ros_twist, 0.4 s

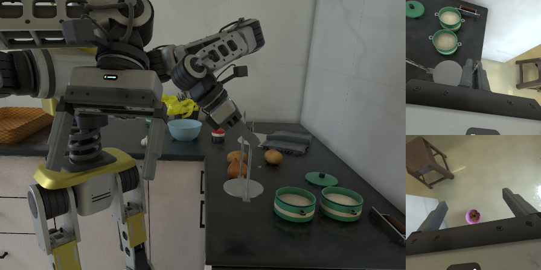R 530 -208 327, 36 -45 -82, -79 -62 0, 110. L 475 177 262, 50 51 -70, 72 -69 1, 6. Base. Camera 857 -355 478, -68 67 -31, 69 72 3

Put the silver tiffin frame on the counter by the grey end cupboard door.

right_twist: {linear: {x: 0.000, y: 0.000, z: 0.000}, angular: {x: 0.00, y: 0.00, z: 0.00}}
right_gripper: {position: 0.110}
left_twist: {linear: {x: -0.001, y: -0.010, z: -0.156}, angular: {x: 0.00, y: 0.00, z: 0.00}}
left_gripper: {position: 0.000}
cmd_vel: {linear: {x: 0.000, y: 0.000}, angular: {z: 0.000}}
